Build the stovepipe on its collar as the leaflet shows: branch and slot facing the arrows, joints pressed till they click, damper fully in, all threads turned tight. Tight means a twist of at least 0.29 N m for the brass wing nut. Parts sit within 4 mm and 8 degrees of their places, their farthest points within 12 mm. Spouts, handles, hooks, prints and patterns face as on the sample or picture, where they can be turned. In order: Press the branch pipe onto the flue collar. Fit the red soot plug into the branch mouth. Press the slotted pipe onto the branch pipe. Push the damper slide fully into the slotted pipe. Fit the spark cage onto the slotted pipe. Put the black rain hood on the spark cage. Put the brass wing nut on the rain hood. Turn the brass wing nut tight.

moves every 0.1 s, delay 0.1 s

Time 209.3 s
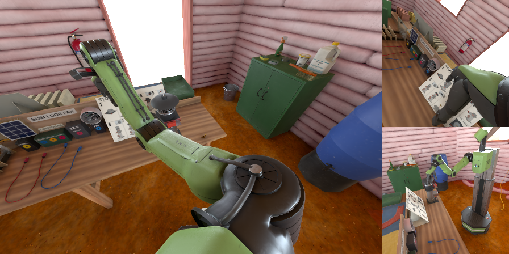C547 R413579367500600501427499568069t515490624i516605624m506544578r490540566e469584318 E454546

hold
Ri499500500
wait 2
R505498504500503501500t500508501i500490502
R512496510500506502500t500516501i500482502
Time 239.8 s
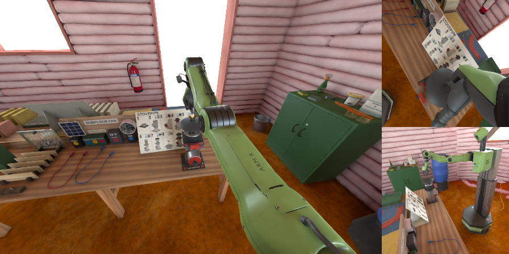C537 R504585391530587462454548575038t515488623i520542563m505540564r487603622e520555327 E482536

R492500503498549507500
R491498505498556508500
R491498507498557507500
R492497509497557507500
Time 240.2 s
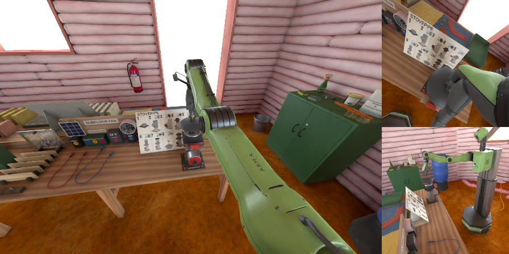C537 R499585392490587452508549587038t515488623i520542563m505540564r487603622e520555328 E482536

R494497510497557507500
R496497510498557507500r500497501
R498498510498557507500r500496501
R499498510498557507500r499495501
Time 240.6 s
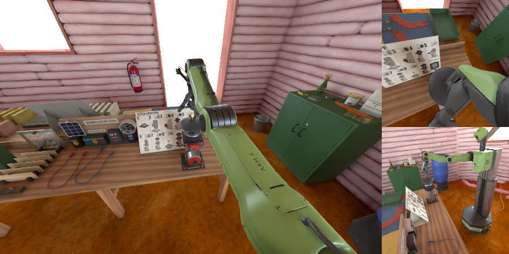C537 R495583397453583470559555560038t515488623i520542563m505540564r488604621e521554328 E482536

R501498511498557507500r499494501
R503498511499557507500r498495501
R505497510499557507500
R507498508499557507500r498498500
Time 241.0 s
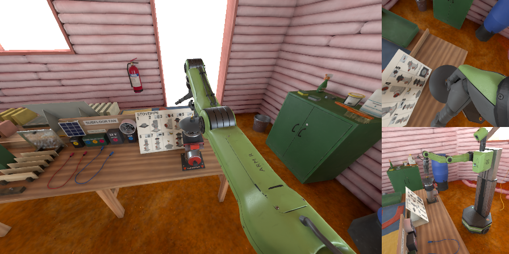C537 R495583404439576523576564490038t515488623i520542563m505540564r487601622e520555327 E482536

R508498507500553507500r498500500
R508500505500544506500r499502500
R506500503500532505500r500502500
R503500501500516502500r502502500
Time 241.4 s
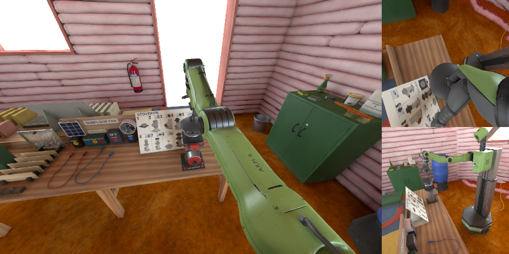C537 R500582408462571559546570445038t515488623i520542563m505540564r486603622e519555327 E482536

Rr503501500
Rr503499500
R500500501500500500500r502497500
R500500501r500496500
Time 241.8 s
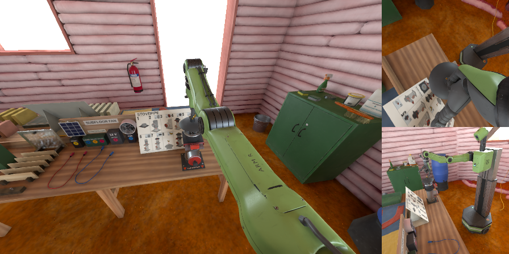C537 R500582409466571562540570441038t515488623i520542563m505540564r489605622e519555327 E482536

Rr498495500
R499500500500495499500r497495500
R496499499500482497500r496495501
R492497496500468495500r497497501
